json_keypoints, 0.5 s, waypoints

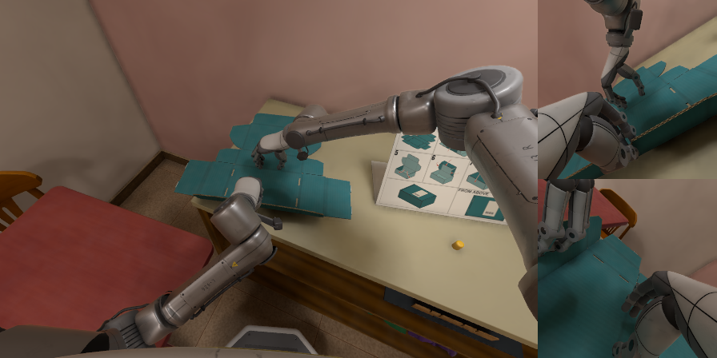R 669 40 38, 7 0 -100, 15 99 1, 46, tips 14 20 134, 25 82 135, 6 82 135, -11 82 131. L 508 73 57, 22 0 -98, -98 0 -22, 0, tips 17 -41 134, 27 -55 134, 7 -57 135, -11 -58 132. Base. Head 4 52. Camera 130 6 662, 61 4 -79, 7 -100 0
{"right": {"points": [660.4, 40.3, 157.7, 664.0, 7.8, 37.6, 673.6, 72.8, 38.3], "thumb": [13.5, 19.9, 134.0], "index": [24.7, 81.8, 135.1], "middle": [6.4, 82.0, 135.2], "ring": [-11.2, 82.3, 131.4]}, "left": {"points": [481.7, 73.4, 174.6, 497.9, 73.2, 55.3, 517.4, 73.2, 59.6], "thumb": [17.0, -41.2, 133.9], "index": [27.1, -54.5, 134.1], "middle": [6.5, -57.1, 135.0], "ring": [-10.9, -58.0, 132.0]}, "base": [0.0, 0.0, 0.000], "head": [0.070, 0.909]}

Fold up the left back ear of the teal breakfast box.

{"right": {"points": [659.0, 40.3, 128.0, 662.9, 7.6, 8.1, 672.0, 72.5, 8.6], "thumb": [14.0, 19.6, 134.1], "middle": [6.4, 81.3, 135.3], "ring": [-11.3, 82.1, 131.3]}, "left": {"points": [482.0, 72.7, 178.1, 496.0, 72.4, 58.3, 519.4, 72.5, 63.5], "thumb": [16.7, -37.8, 133.6], "index": [29.3, -58.8, 134.4], "middle": [6.7, -60.9, 134.5], "ring": [-10.9, -60.3, 131.8]}, "base": [-0.1, -0.1, 0.000]}
